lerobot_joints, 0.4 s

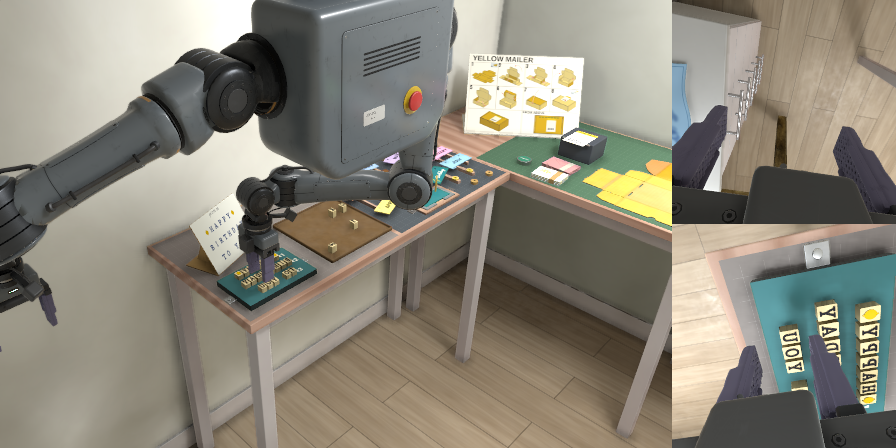R joints -3 3 -37 94 -42 -90 -11, 287 5 79, 0 1 -100, 100 -1 0, 43. L joints 1 75 -21 96 -72 -17 96, 337 526 185, 0 0 -100, 0 -100 0, 94. Torso joints 746. Base. Camera -710 743 977, 60 -60 -53, -71 -71 0
{"right_j1.pos": -3.5, "right_j2.pos": 2.5, "right_j3.pos": -36.7, "right_j4.pos": 94.3, "right_j5.pos": -42.1, "right_j6.pos": -89.7, "right_j7.pos": -10.7, "right_grip.pos": 46, "left_j1.pos": 1.4, "left_j2.pos": 75.1, "left_j3.pos": -20.9, "left_j4.pos": 95.5, "left_j5.pos": -72.0, "left_j6.pos": -16.7, "left_j7.pos": 95.8, "left_grip.pos": 100, "t1.pos": 746.1, "forward.pos": 0.0, "left.pos": 0.0, "turn_left.pos": 0.0}

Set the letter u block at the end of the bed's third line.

{"right_j1.pos": -8.1, "right_j2.pos": 0.3, "right_j3.pos": -33.7, "right_j4.pos": 101.4, "right_j5.pos": -43.5, "right_j6.pos": -96.1, "right_j7.pos": -12.6, "right_grip.pos": 64, "left_j1.pos": 1.4, "left_j2.pos": 75.1, "left_j3.pos": -20.9, "left_j4.pos": 95.6, "left_j5.pos": -72.0, "left_j6.pos": -16.7, "left_j7.pos": 95.8, "left_grip.pos": 100, "t1.pos": 746.1, "forward.pos": -0.2, "left.pos": 0.0, "turn_left.pos": 0.0}
